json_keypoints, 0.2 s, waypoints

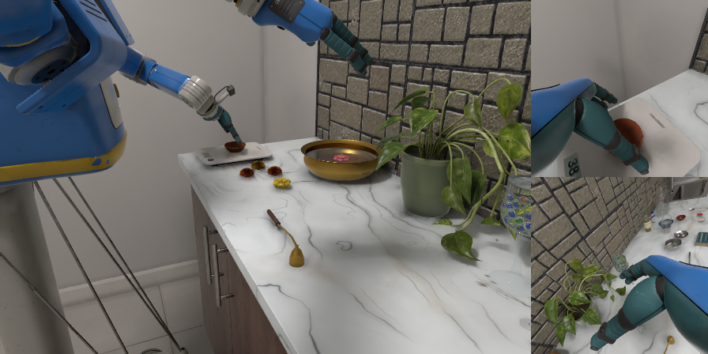R 487 -264 345, 71 44 -55, 35 -90 -27, 96, tips 15 -12 123, 21 106 124, 4 106 125. L 451 331 68, 54 -4 -84, -9 -100 -1, 72, tips 15 13 123, 15 -106 124, 6 -43 74. Camera 201 -828 373, 27 90 -35, 96 -29 -2
{"right": {"points": [401.1, -316.5, 410.6, 466.5, -211.7, 360.4, 507.0, -315.9, 329.6], "thumb": [15.0, -12.0, 123.1], "index": [21.2, 105.6, 124.3], "middle": [4.0, 106.3, 125.3]}, "left": {"points": [386.0, 336.3, 168.8, 447.1, 285.4, 67.7, 455.0, 377.3, 68.3], "thumb": [15.1, 12.6, 122.7], "index": [15.5, -105.8, 123.7], "middle": [6.5, -43.5, 74.0]}}

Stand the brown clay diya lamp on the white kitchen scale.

{"right": {"points": [401.5, -316.5, 410.4, 466.9, -211.7, 360.3, 507.4, -316.0, 329.5]}, "left": {"points": [413.6, 349.5, 200.5, 474.4, 298.7, 99.4, 482.4, 390.4, 100.0], "thumb": [15.1, 12.7, 123.3], "index": [15.5, -106.1, 123.7], "middle": [6.5, -43.5, 74.1]}}
